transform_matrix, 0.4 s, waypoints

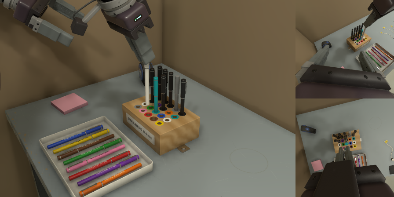R 439 -15 1056, 42 0 -91, -1 -100 0, 9. L 360 175 1085, 71 -43 -56, -63 -74 -22, 94. Camera 95 -524 1304, 49 72 -50, 82 -57 -2
right matrix: 0.907 -0.008 0.422 0.439 -0.008 -1.000 -0.003 -0.015 0.422 -0.001 -0.907 1.056; gripper: 0.009
left matrix: 0.318 -0.630 0.708 0.360 -0.510 -0.743 -0.433 0.175 0.799 -0.223 -0.558 1.085; gripper: 0.094

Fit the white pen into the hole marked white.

right matrix: 0.907 -0.008 0.421 0.456 -0.005 -1.000 -0.009 -0.067 0.421 0.006 -0.907 1.045; gripper: 0.000
left matrix: 0.318 -0.629 0.709 0.360 -0.511 -0.744 -0.431 0.174 0.798 -0.225 -0.558 1.085
